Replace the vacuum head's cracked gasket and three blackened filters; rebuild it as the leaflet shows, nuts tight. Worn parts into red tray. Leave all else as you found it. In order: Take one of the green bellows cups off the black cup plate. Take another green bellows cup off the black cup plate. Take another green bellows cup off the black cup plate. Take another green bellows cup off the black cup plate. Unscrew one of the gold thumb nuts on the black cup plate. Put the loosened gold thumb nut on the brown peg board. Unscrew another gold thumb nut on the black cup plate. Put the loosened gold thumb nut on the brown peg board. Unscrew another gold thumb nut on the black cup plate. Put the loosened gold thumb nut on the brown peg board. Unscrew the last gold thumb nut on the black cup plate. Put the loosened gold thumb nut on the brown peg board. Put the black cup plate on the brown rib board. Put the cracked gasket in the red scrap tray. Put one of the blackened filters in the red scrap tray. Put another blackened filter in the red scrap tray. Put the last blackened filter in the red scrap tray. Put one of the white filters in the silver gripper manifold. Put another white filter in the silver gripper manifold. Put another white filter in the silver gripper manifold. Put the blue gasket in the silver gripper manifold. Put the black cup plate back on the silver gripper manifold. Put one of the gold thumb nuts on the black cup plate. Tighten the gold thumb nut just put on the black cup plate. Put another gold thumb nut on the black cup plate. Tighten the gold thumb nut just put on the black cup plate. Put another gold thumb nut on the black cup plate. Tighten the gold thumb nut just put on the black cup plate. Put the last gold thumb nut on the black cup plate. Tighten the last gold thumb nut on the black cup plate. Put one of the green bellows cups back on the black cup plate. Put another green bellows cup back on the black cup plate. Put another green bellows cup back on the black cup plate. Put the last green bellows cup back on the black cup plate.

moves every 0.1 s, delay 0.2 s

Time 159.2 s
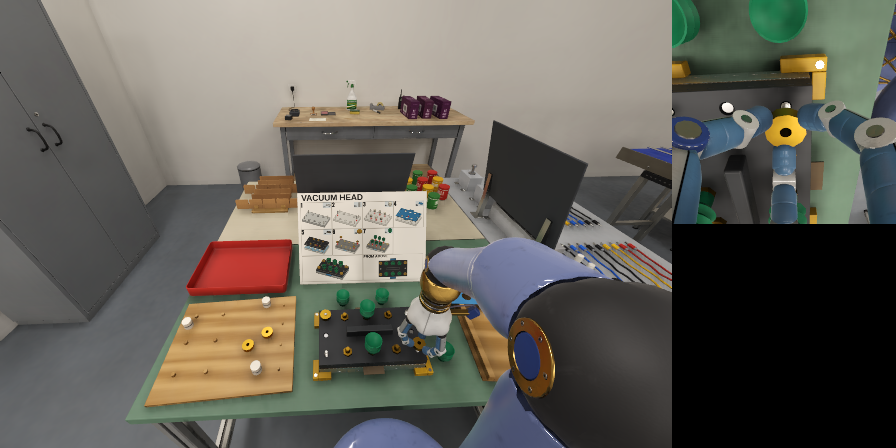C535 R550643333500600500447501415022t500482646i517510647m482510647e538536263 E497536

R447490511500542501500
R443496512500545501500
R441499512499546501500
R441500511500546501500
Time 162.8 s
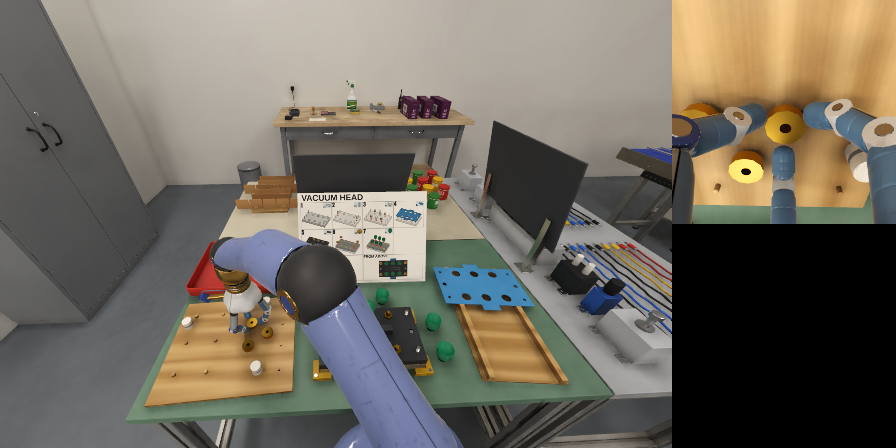C535 R442657355500600500539500592036t500475646i523514647m476513647e495560303 E497536

R513467500500522500500
R527476500500536500500t500499500
R537487501499544500500
R542494501499547500500
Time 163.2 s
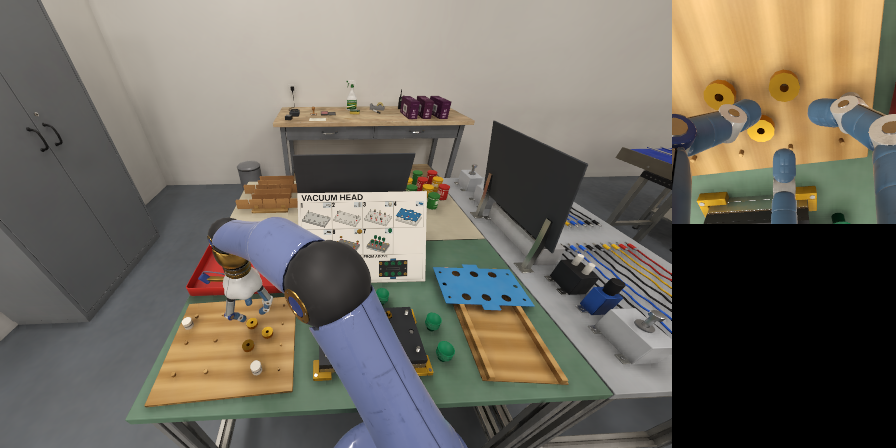C535 R448644355500600500567500575039t500473647i524514646m476514647e500554298 E497536

R542498501500547500500
R542498500500547499500
R542498501499547499500
R542498501499546500500
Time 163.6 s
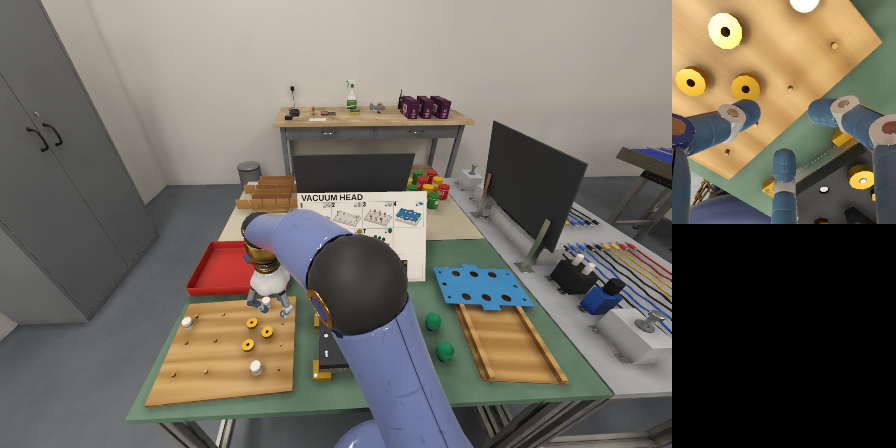C535 R466642355499600500599501513039t500473646i524514646m476514647e507548292 E497536

R542498501500546500500
R541499500500546499500
R537499501500541499500
R529499501500532499500
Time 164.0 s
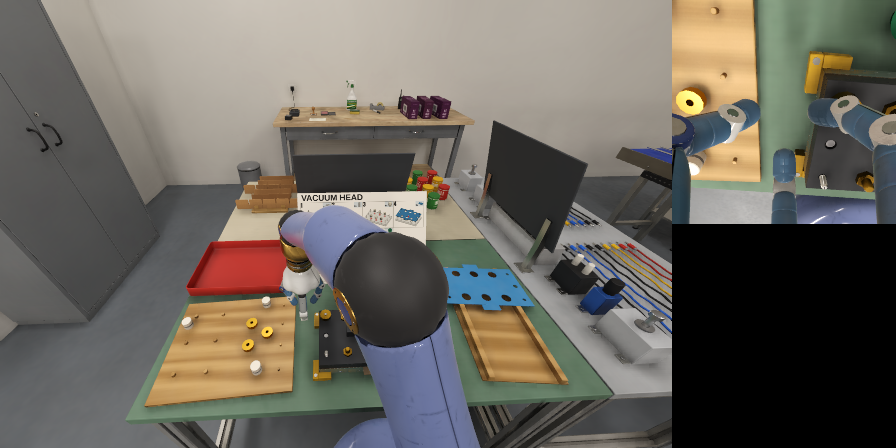C535 R485642356499600500583501445039t500473646i524514646m476514647e514544287 E497536

R519499500499520499500
R508500500499508499500
R501500501500502500500
hold
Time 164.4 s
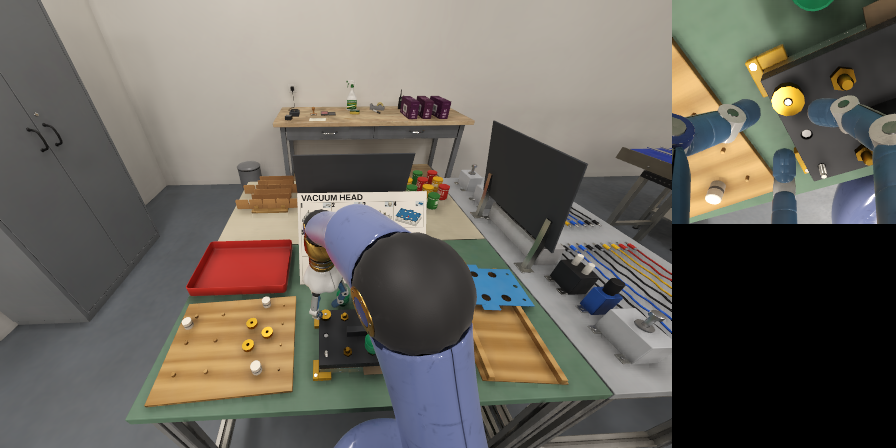C535 R493642356500600500561500421039t500473646i524514646m476514647e516543286 E497536

Rm501499500
R500507500500502499500t500502499i497498499m504498498
R501518500500505499500t500508497i490494496m511493495
R501524500500507500500t500503499i496498498m504497498
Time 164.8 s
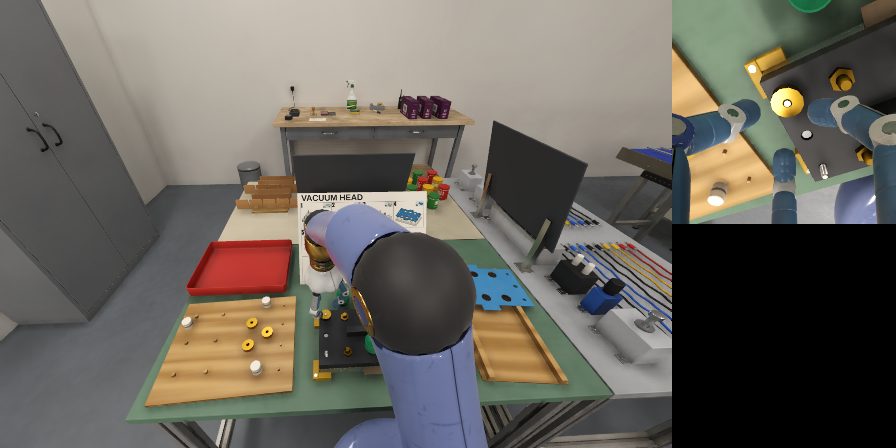C535 R493643356500600500560500420038t500473646i524514646m477514646e515543286 E497536

R501522500500506501500t500507498i491495497m509494497
R501515500500504500500t500496502i505503503m494504503
Rm494504503
Ri508505504m492505503
